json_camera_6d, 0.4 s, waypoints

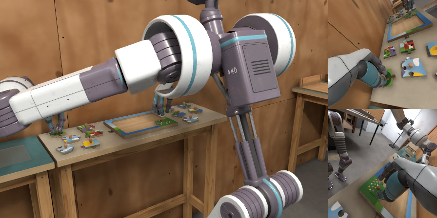R 0 9 1532, -1 97 25, -61 19 -77, 35, tips 21 29 153, 34 85 155, 9 85 154. L -503 92 1425, 3 94 33, -51 30 -81, 3, tips 21 -45 154, 34 -69 155, 9 -69 155. Base. Camera 552, -1 -95 -31
{"right": {"position": [0.000, 0.009, 1.532], "rotation": [0.795, 0.158, -0.586, -0.607, 0.189, -0.772], "gripper": 0.035, "thumb": [0.021, 0.029, 0.153], "index": [0.034, 0.085, 0.155], "middle": [0.009, 0.085, 0.154]}, "left": {"position": [-0.503, 0.092, 1.425], "rotation": [0.859, 0.148, -0.491, -0.512, 0.299, -0.805], "gripper": 0.003, "thumb": [0.021, -0.045, 0.154], "index": [0.034, -0.069, 0.155], "middle": [0.009, -0.069, 0.155]}, "base": [0.000, 0.000, 0.000]}

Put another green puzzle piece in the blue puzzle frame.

{"right": {"position": [0.061, -0.025, 1.598], "rotation": [0.666, 0.212, -0.715, -0.746, 0.158, -0.647], "gripper": 0.034, "thumb": [0.021, 0.030, 0.153], "index": [0.034, 0.085, 0.155], "middle": [0.009, 0.085, 0.154]}, "left": {"position": [-0.502, 0.073, 1.419], "rotation": [0.859, 0.148, -0.491, -0.512, 0.300, -0.805], "gripper": 0.000, "thumb": [0.021, -0.051, 0.152], "index": [0.033, -0.067, 0.154], "middle": [0.009, -0.067, 0.154]}, "base": [0.000, 0.000, 0.000]}
